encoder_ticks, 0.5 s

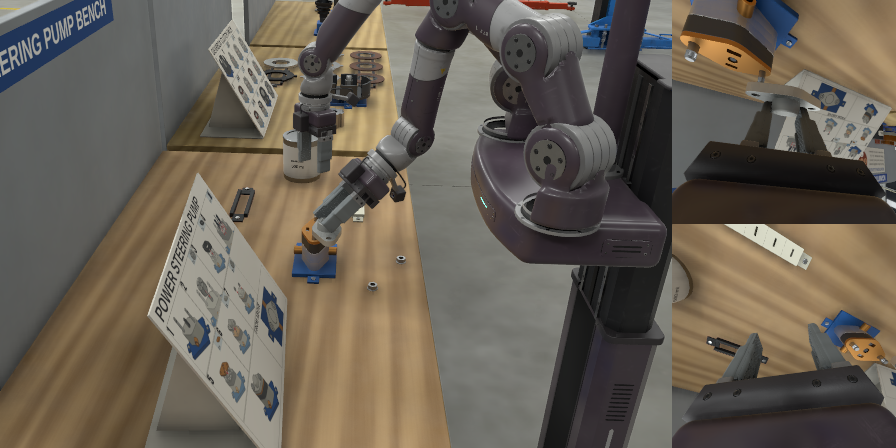R joints 8 30 18 97 0 35 -45, 465 -249 146, 1 0 -100, -59 81 0, 66. L joints -49 29 31 108 83 -47 -16, 428 10 138, 70 30 -65, -39 92 1, 35. Torso joints 865. Base. Camera 394 1160 729, 1 -89 -46, -100 -3 2
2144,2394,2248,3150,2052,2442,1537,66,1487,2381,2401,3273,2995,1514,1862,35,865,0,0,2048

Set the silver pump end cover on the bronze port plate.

2144,2393,2248,3150,2052,2441,1537,66,1450,2453,2344,3182,3017,1536,1758,25,865,0,0,2048
